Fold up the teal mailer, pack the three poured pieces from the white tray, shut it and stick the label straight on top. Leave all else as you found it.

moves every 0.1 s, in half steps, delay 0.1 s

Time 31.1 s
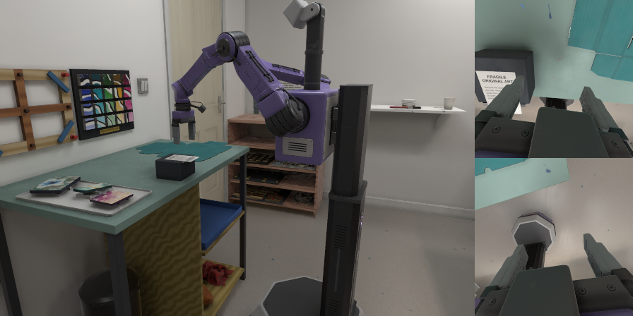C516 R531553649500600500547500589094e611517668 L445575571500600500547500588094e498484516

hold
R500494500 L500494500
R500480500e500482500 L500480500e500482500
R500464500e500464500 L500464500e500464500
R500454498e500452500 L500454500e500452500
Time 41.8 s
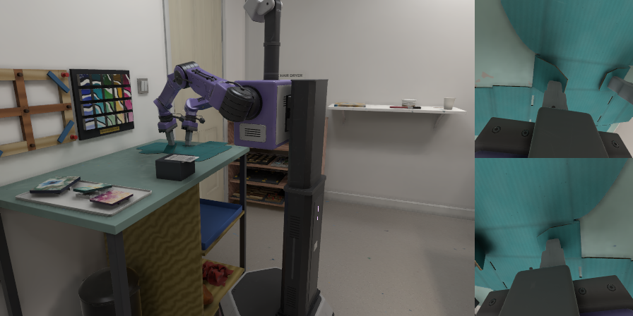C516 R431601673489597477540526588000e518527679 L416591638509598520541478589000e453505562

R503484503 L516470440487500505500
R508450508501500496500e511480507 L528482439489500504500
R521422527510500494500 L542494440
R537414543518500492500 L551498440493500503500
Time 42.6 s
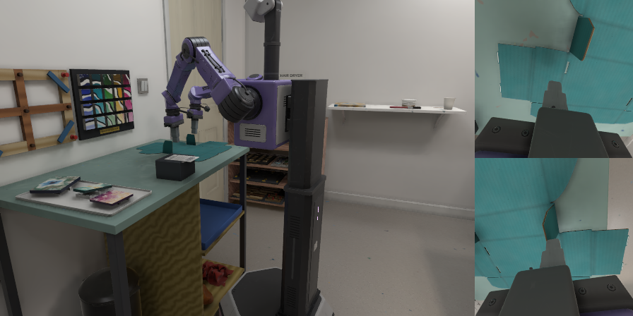C516 R442585681494599488541513590000e528516683 L428585616503600508542492590000e463482554

R615508499509500496500 L552506444493500503500
R616508495508500494500 L552506444
R616508495508500494500 L552506444495500503500
R615508497508500494500e608516514 L552506444494500501500
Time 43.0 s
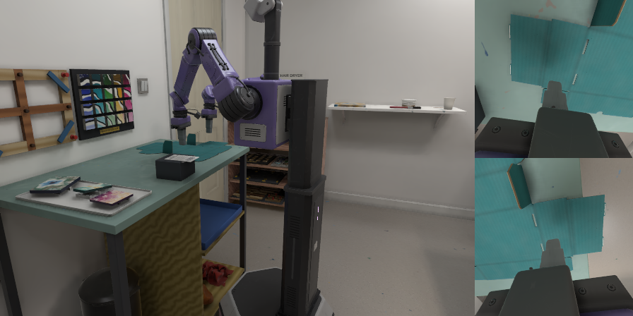C516 R464585681496600494542507591000e548514689 L437586605501600504542495591000e470475550

R615510497507500495500e605530509 L552506444494500501500
R610510496507500495500 L549504447494500501500
R575506496 L533502464496500501500
L515502481
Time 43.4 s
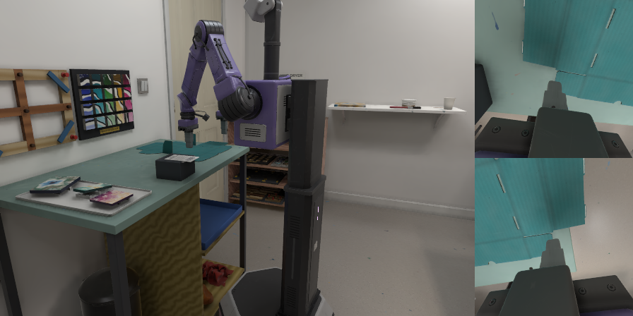C516 R485587681499600499542501591000e568518691 L447587595500600501542499591000e477470546

hold
hold
hold
R494534474500500498500 L502540500e467520509
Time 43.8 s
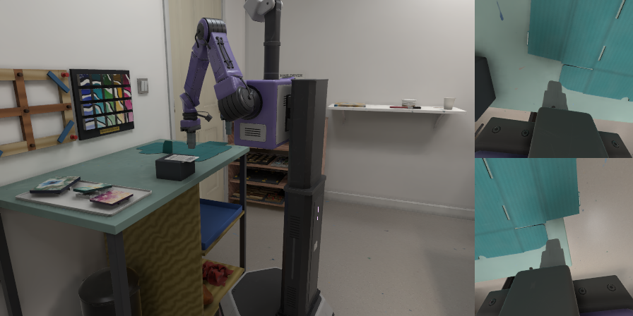C516 R489587681500600500542500591000e572519691 L449587592500600500542500591000e478469546

R487566450 L504574501e455538529
R485580449 L502582500
R487566468 L496558501
R495548487 L500540500
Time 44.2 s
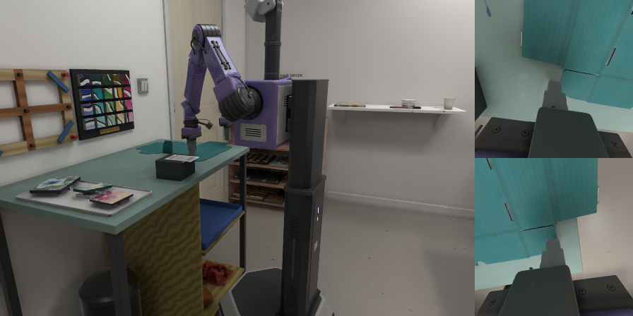C516 R487596674501600500542499591000e566520692 L449597593501600500542500591000e472474550

R501534494 L504530499
R502518498 L504518499
R502512498
L498506502500502500500
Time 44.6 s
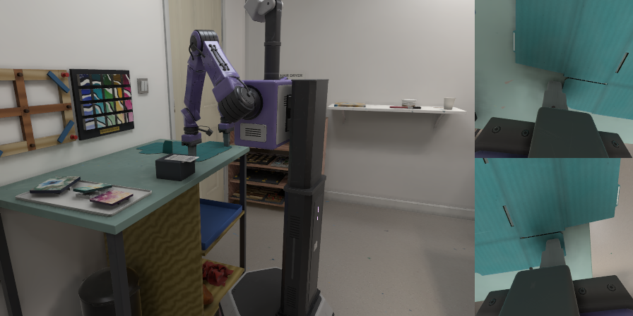C516 R486603672500600501542500591000e563521692 L449603593500600500542500591000e470477553

hold
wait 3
L502504511
L506504520
L507504522
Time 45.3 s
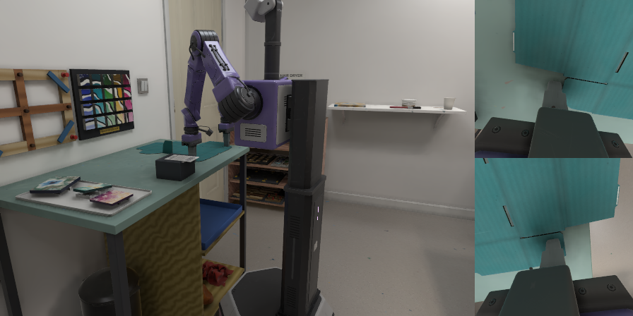C516 R486603672500600501542499591000e563521692 L449603593500600500542500591000e470477553

hold
L503496513
L505486513
L506468518
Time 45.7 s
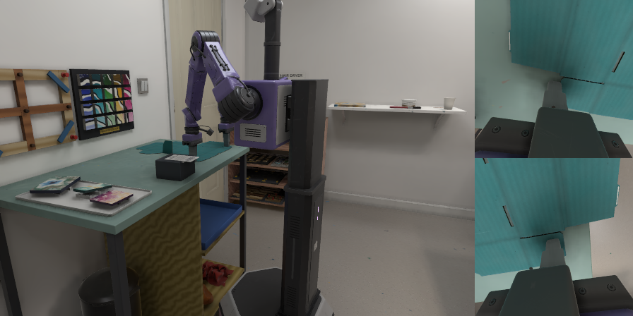C516 R486603672500600501542499591000e563521692 L450603594500600499542501591000e471478555

L509456525e504480474
L514446538e500480471
L521444554505500497500
L533454579516500493500
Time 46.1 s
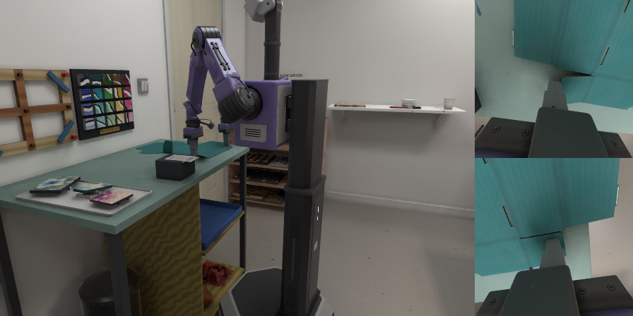C516 R486603673500600502542498591000e563521692 L451594597499600498542502591000e473475551

L545476600527500488500
L547514609535500483500
R502510502 L543536600536500484500
R507500514 L530556568527500488500
